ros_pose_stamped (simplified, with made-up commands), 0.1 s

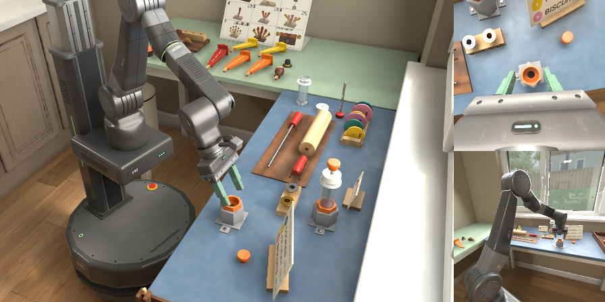R 658 -137 89, 43 8 -90, 15 -99 -1, 60. Camera 1196 -822 852, -51 63 -58, 78 63 0
pose: {position: {x: 0.6578, y: -0.1368, z: 0.0886}, orientation: {x: -0.972, y: -0.073, z: -0.224, w: 0.022}}
gripper: {position: 0.0597}

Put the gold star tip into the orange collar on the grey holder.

pose: {position: {x: 0.6849, y: -0.1096, z: 0.1123}, orientation: {x: -0.978, y: 0.039, z: -0.204, w: -0.005}}
